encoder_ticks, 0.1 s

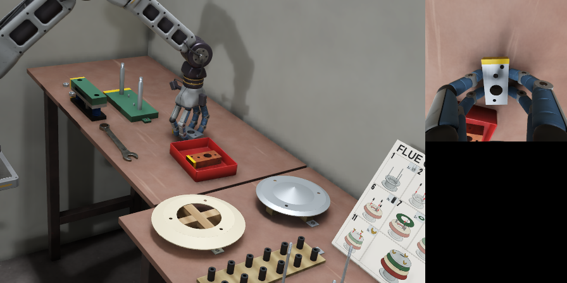R joints 12 40 89 0 51 -26, 906 -133 880, 0 0 -100, 97 23 0, 41, tips 18 -29 147, 18 28 147, -18 28 147, -18 -28 147. Torso joints 359. Camera 25 -1435 1650, 54 71 -45, 83 -55 10
2189,2505,3059,2050,2629,1751,41,18,-29,147,18,28,147,-18,28,147,-18,-28,147,359

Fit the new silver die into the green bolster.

2189,2506,3059,2050,2629,1751,21,18,-4,138,18,-6,133,-18,-5,133,-18,5,133,359
